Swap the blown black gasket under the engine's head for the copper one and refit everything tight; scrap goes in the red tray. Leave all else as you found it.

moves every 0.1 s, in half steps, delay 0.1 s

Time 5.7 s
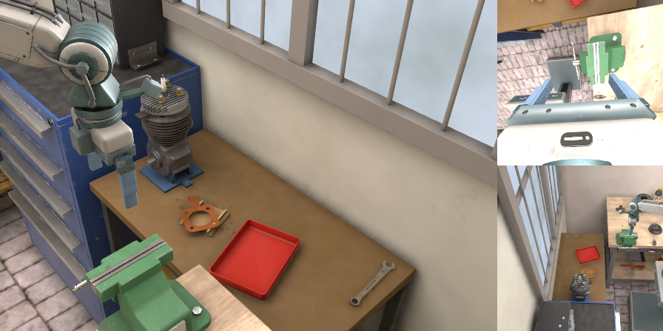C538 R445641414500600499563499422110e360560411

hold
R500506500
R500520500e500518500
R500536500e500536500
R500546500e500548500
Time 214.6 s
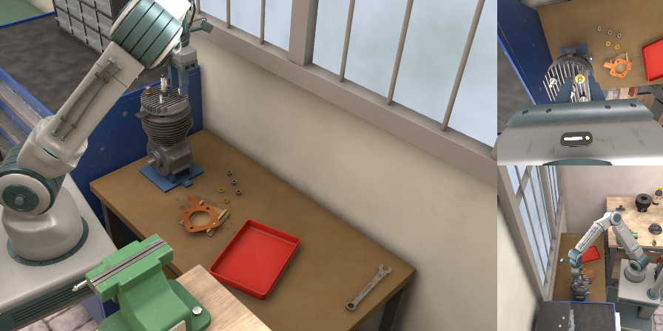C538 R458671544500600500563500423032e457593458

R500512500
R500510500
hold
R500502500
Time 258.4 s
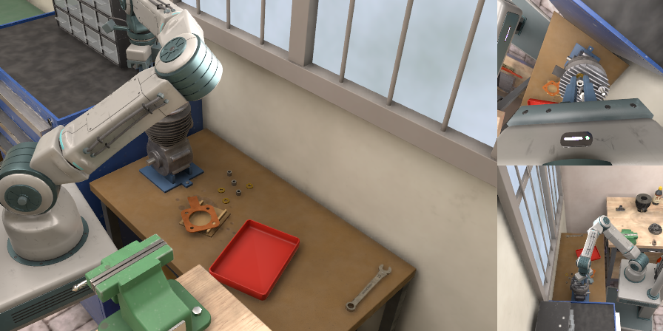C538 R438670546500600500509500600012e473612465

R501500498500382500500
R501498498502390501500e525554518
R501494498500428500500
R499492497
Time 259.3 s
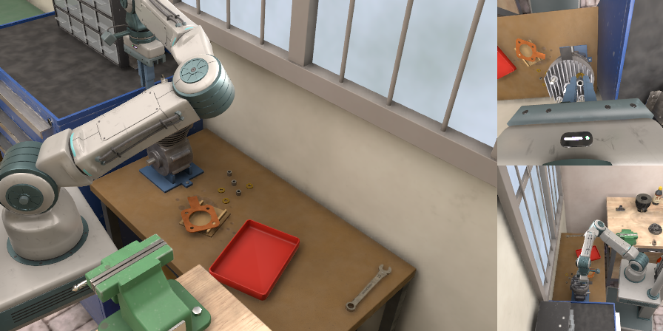C538 R438669546500600500433500574012e479624469

R501468496500506500500
R507442492500516500500
R520430488500526500500e472436468
R547444473500532500500e479444444
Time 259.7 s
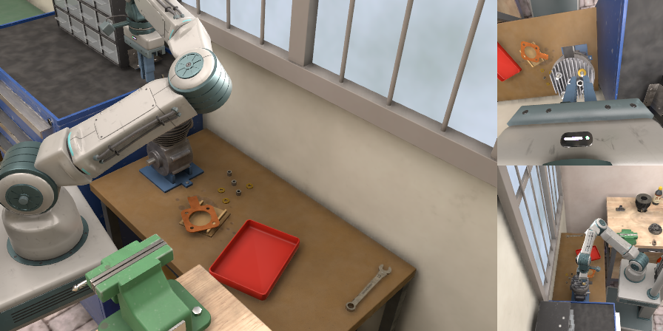C538 R439660545500600500438500578012e477621468

R575472456500532500500
R594492446500532500500
R599498444500532500500
R596504445498534499500
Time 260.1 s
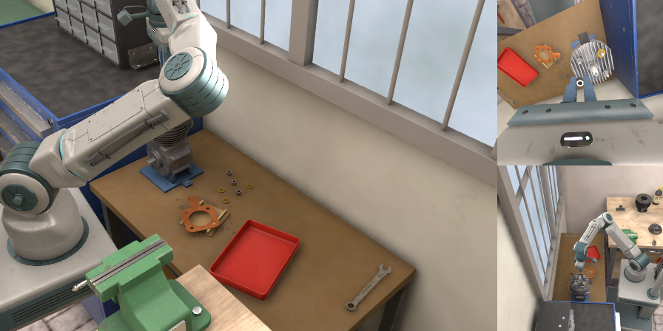C538 R452655537500600500455500589012e476614454

R596512445498534499500e490490427
R594522446500536500500e488490431
R589528449501538498500e492500437
R585538454501538498500e503514449
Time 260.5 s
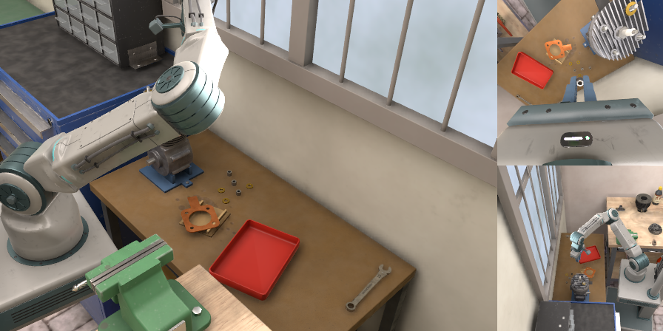C538 R473658524499600500481500598012e475613439

R579550458500538500500e503520458
R567560462500538500500e506522464
R558570467500540500500e508526469
R550580472500538500500e509528476
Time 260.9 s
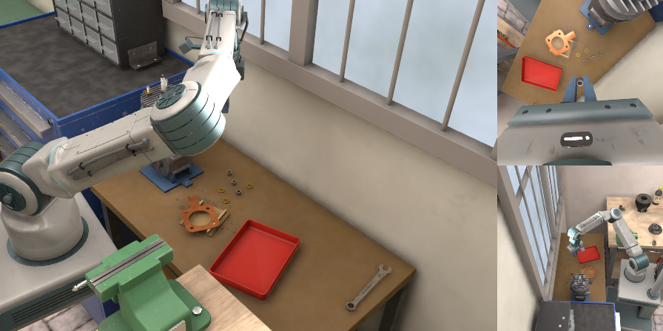C538 R487667517499600500505500600012e475617430

R541590477500538500500e512532481
R531600482498538499500e514534486
R522604487498538499500e516536491
R514608492500536500500e517538496
